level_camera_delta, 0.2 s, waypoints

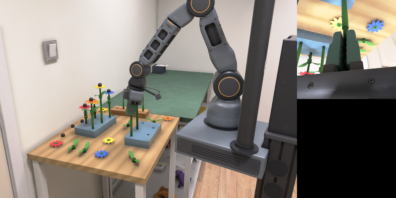R -74 392 1012, -22 97 -4, 21 0 -98, 6. Base. Camera 544, 0 31 95, 100 -1 0

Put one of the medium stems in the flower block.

R500503500500500500494 B500500500
